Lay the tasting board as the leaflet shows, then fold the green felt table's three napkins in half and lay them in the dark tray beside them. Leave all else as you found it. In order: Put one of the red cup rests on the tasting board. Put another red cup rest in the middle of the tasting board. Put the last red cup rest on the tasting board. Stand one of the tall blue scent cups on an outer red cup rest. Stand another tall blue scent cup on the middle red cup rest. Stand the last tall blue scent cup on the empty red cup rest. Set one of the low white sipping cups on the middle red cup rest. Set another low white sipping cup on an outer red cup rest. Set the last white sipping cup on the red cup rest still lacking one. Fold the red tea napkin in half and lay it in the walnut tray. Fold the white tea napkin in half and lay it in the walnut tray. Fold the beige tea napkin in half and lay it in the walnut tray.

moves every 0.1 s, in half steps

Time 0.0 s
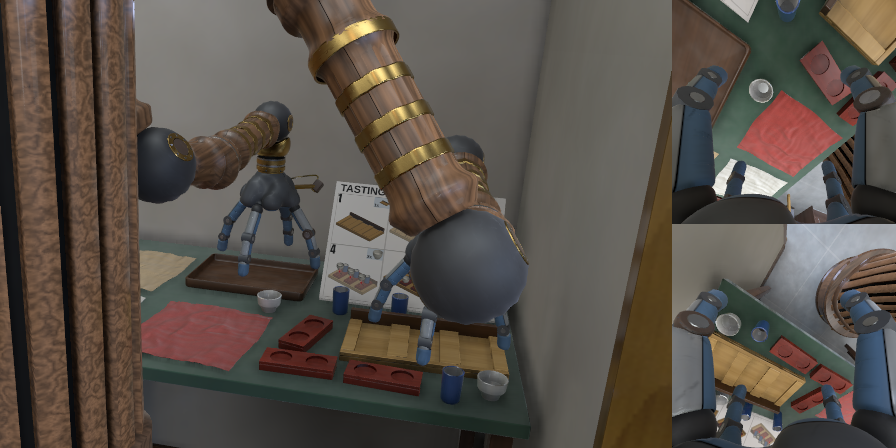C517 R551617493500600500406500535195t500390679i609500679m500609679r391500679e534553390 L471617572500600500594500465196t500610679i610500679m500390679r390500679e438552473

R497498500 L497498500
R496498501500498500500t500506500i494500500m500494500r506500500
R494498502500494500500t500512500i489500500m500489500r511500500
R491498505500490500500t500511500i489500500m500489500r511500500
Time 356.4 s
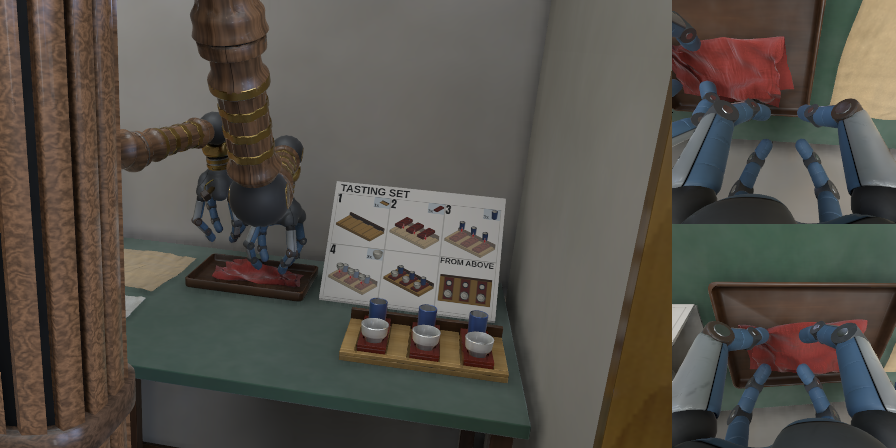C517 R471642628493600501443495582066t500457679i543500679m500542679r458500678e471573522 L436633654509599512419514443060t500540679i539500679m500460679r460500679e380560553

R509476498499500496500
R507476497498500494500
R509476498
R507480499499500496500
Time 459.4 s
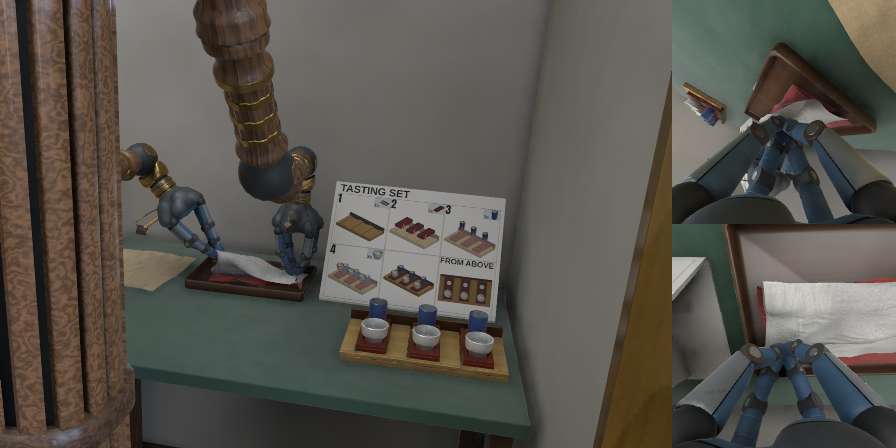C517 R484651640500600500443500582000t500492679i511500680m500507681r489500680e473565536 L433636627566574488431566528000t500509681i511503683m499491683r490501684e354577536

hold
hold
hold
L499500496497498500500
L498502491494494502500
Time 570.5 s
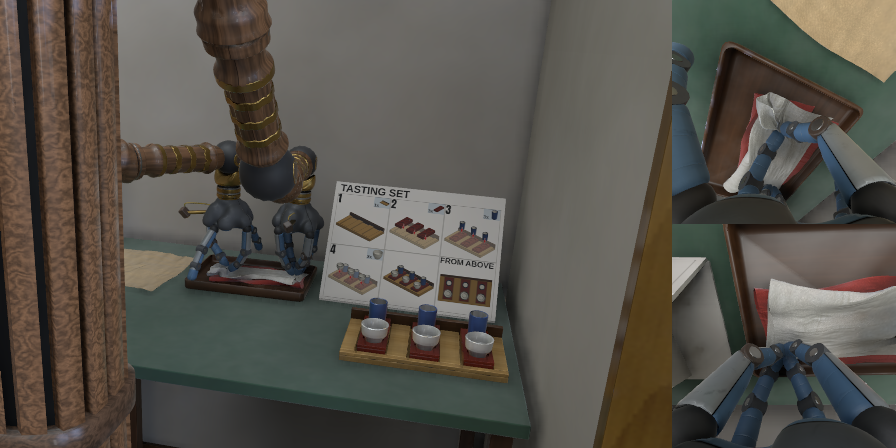C517 R484650640500600500443500582000t500492679i511500680m500507681r489500680e473565536 L440649634500600500412500547000t500506675i639500661m500487676r361500661e374562555

hold
Lm500514491
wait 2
L497494497
L497492500
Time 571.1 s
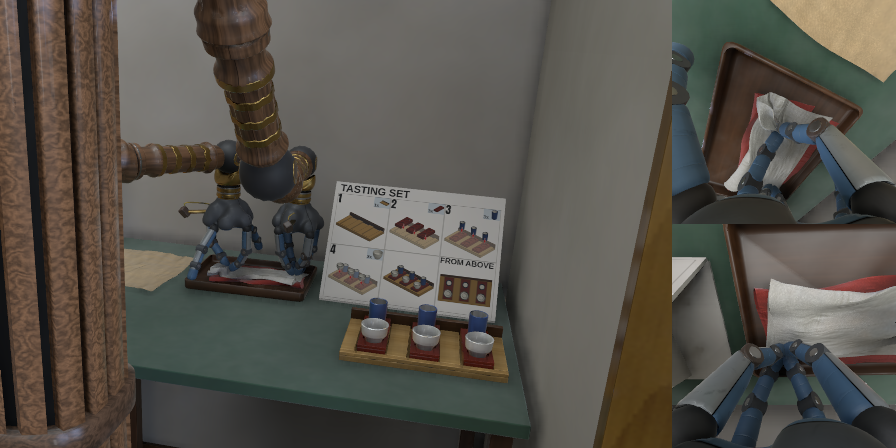C517 R484650640500600500443500582000t500492679i511500680m500507681r489500680e473565536 L440649634500600500412500547000t500504675i639500661m500485676r361500661e374562554

L498492501501498502500
L497490503
L495490507
L494492512
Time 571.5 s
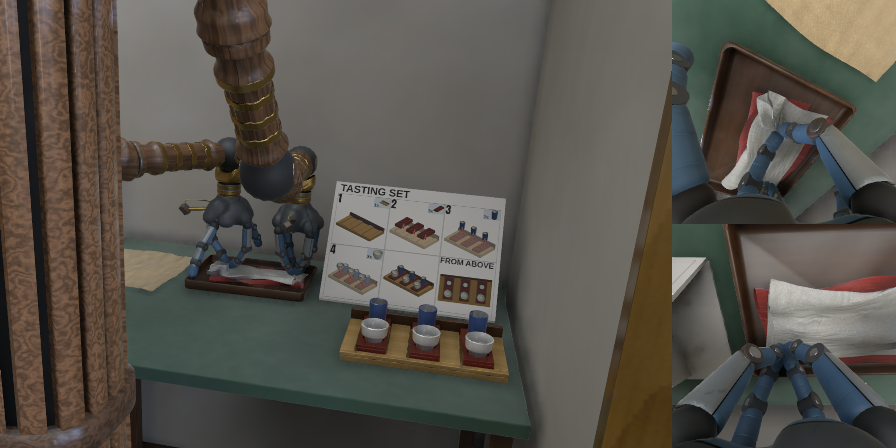C517 R484650640500600500443500582000t500492679i511500680m500507681r489500680e473565536 L440647635499600500412499547000t500504675i639500661m500485676r361500661e374561555

L496494511
L498496510
L495498507
L495498504
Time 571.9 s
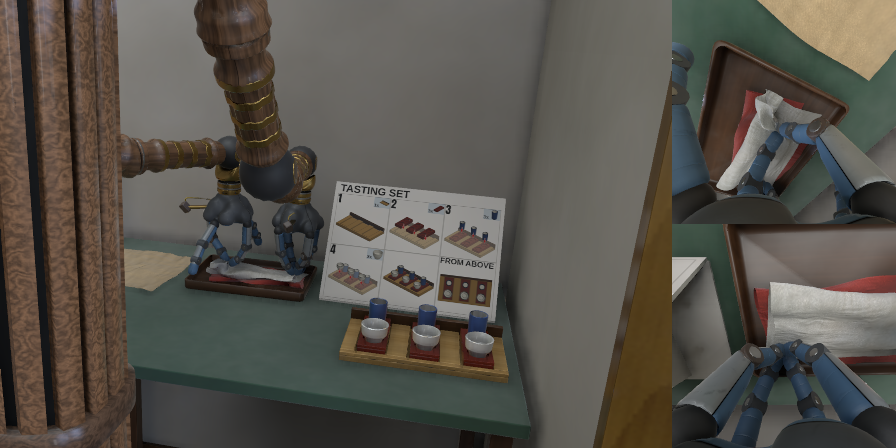C517 R484650640500600500443500582000t500492679i511500680m500507681r489500680e473565536 L440647638499600500412499547000t500504675i639500661m500485676r361500661e375559557

hold
hold
hold
L497498500502504499500
L496498501502508499500
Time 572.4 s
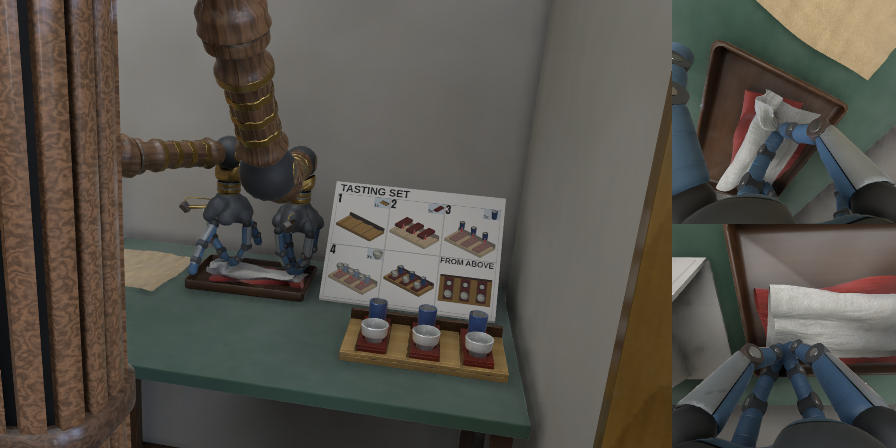C517 R484650640500600500443500582000t500492679i511500680m500507681r489500680e473565536 L440647638500600501412500548000t500504675i639500661m500485676r361500661e375559557

L495500504500514500500
L494502505500520500500
L493500508500524500500
L493500508500526500500
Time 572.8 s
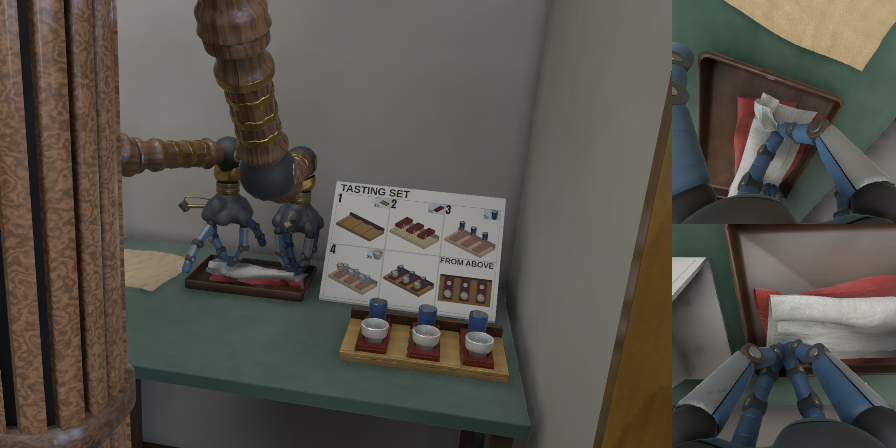C517 R484650640500600500443500582000t500492679i511500680m500507681r489500680e473565536 L439648640500600500420500559000t500504675i639500661m500485676r361500661e374558559

L493500508500524500500
L494502505500520500500
L494500502502516499500
L496500501502510499500
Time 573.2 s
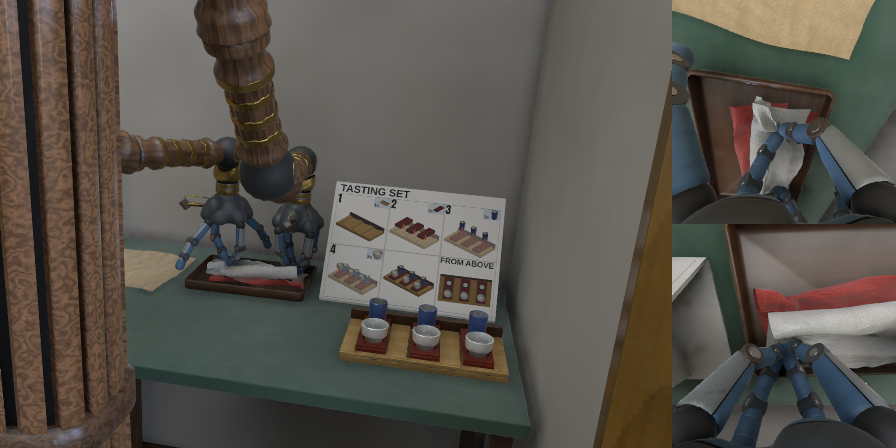C517 R484650640500600500443500582000t500492679i511500680m500507681r489500680e473565536 L438648641500600501430500572000t500504675i639500661m500485676r361500661e374557560

hold
L496498498500502500500
hold
hold
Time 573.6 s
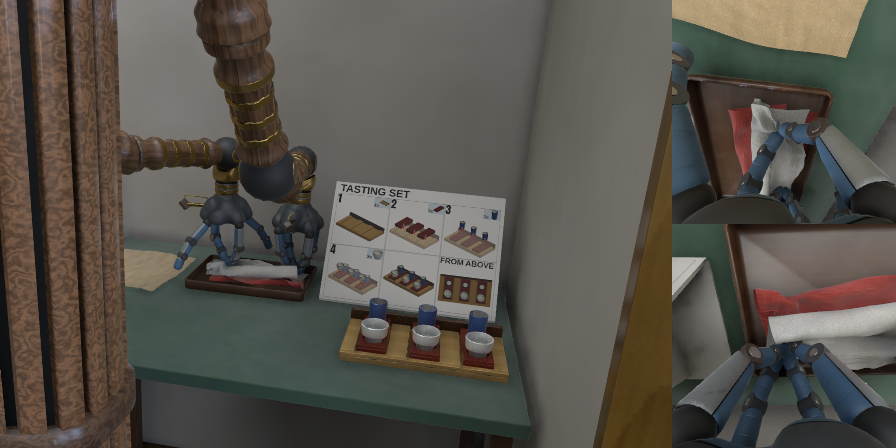C517 R484650640500600500443500582000t500492679i511500680m500507681r489500680e473565536 L438648642500600501432500573000t500504675i639500661m500485676r361500661e374557560

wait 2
L497500497
L498504494
L498508494497500500500
L498506494
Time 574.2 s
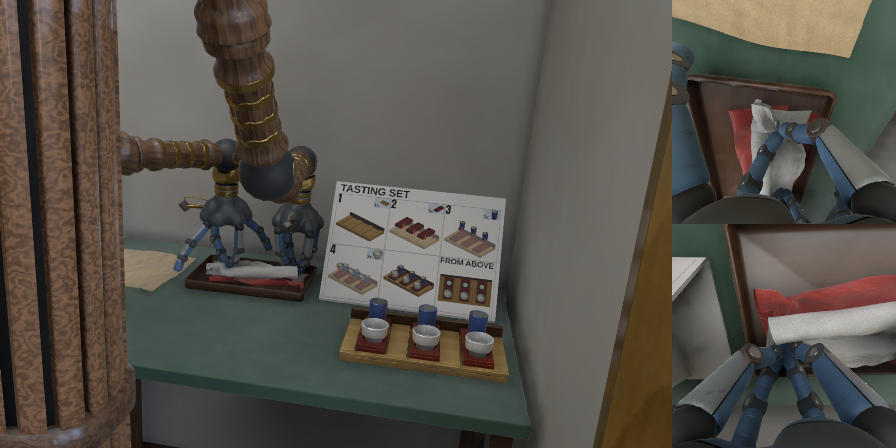C517 R484650640500600500443500582000t500492679i511500680m500507681r489500680e473565536 L438650641500600500432500573000t500504675i639500661m500485676r361500661e374557560

L497502497
hold
hold
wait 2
L497500497
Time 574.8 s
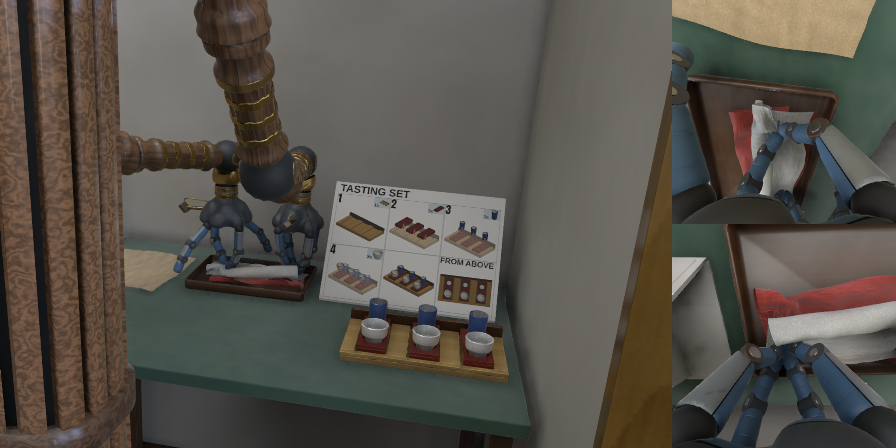C517 R484650640500600500443500582000t500492679i511500680m500507681r489500680e473565536 L438650641500600499432501573000t500504675i639500661m500485676r361500661e374557561

hold
L497502497
L497502497503500500500
L497502497
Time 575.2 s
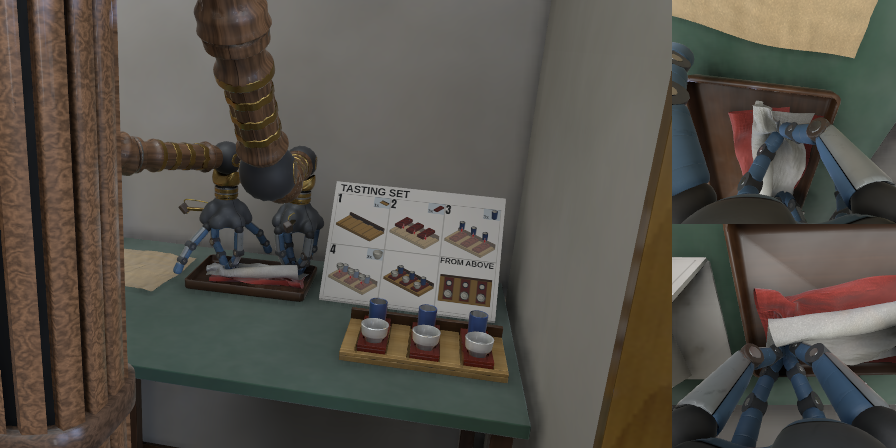C517 R484650640500600500443500582000t500492679i511500680m500507681r489500680e473565536 L438651641500600500432500573000t500504675i639500661m500485676r361500661e374557560

L497502497
L499502498
L497502497
L497502497
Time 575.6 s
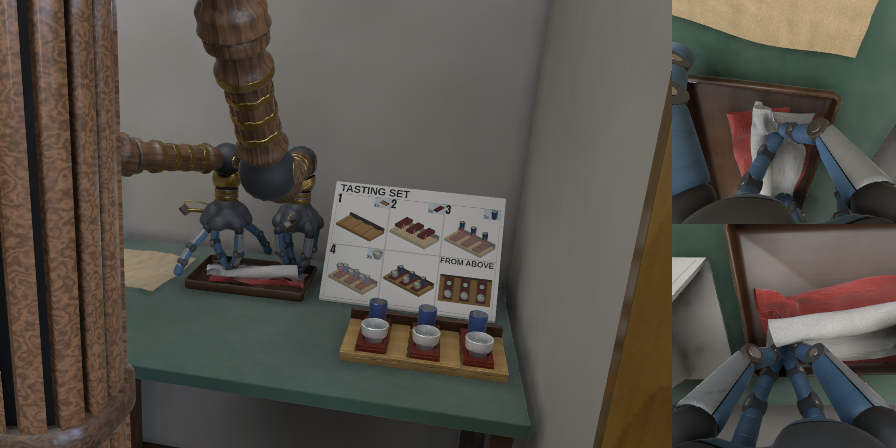C517 R484650640500600500443500582000t500492679i511500680m500507681r489500680e473565536 L438652640500600500432500573000t500504675i639500661m500485676r361500661e374557560

hold
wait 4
Lt500509500m500506500
hold
Lt500510500
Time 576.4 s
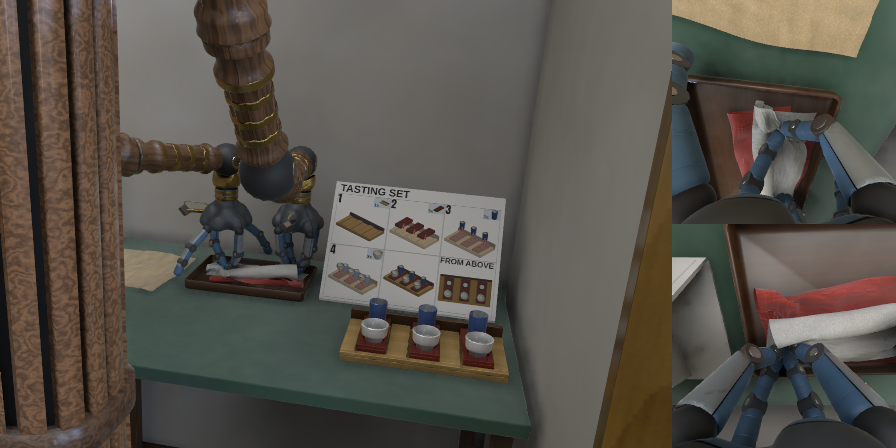C517 R484650640500600500443500582000t500492679i511500680m500507681r489500680e473565536 L438652640500600500432500573002t500510674i639500661m499489676r361500661e375557560

Lt500513502m501499502
Lt500514503m501498503
Lt500516504
Lt500513503
